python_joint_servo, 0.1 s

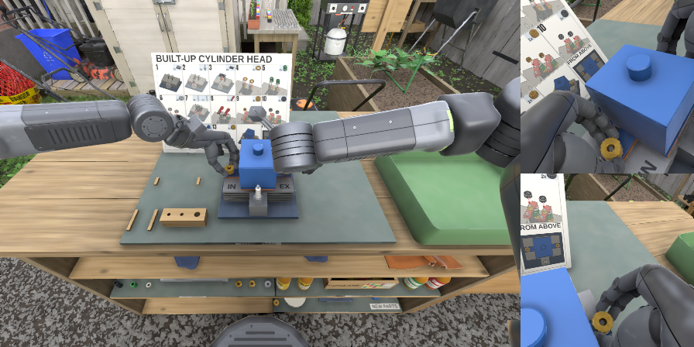R joints 104 25 -105 116 57 -93 145, 461 -72 98, 25 23 -94, 69 -72 0, 19, tips 15 29 124, 24 64 125, 6 63 125, -10 41 57, -22 41 51. L joints 107 45 -111 105 98 -36 31, 463 83 97, -19 -29 -94, -85 53 1, 18, tips 16 -30 124, 24 -63 125, 6 -63 125, -9 -41 57, -21 -40 52. Torso joints 274. Base. Head 0 45. Camera 71 0 497, 68 0 -73, 0 -100 0
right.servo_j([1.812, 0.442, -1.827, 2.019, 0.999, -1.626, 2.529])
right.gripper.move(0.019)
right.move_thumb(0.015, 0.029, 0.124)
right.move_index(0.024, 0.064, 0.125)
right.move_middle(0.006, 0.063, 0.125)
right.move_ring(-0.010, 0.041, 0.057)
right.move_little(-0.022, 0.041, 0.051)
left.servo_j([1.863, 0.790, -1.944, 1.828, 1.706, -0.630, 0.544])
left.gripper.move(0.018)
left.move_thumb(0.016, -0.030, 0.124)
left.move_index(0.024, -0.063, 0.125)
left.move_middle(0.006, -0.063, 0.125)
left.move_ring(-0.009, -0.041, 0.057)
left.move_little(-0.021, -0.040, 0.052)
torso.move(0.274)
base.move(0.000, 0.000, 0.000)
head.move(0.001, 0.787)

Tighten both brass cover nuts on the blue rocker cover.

right.servo_j([1.812, 0.423, -1.829, 2.004, 1.016, -1.656, 2.574])
right.gripper.move(0.017)
right.move_thumb(0.015, 0.030, 0.124)
right.move_index(0.024, 0.065, 0.125)
right.move_middle(0.007, 0.064, 0.125)
right.move_little(-0.022, 0.040, 0.051)
left.servo_j([1.838, 0.791, -1.919, 1.805, 1.779, -0.638, 0.428])
left.gripper.move(0.016)
left.move_thumb(0.017, -0.030, 0.124)
left.move_index(0.024, -0.064, 0.125)
left.move_middle(0.006, -0.064, 0.125)
left.move_ring(-0.009, -0.040, 0.058)
left.move_little(-0.021, -0.039, 0.052)
torso.move(0.275)
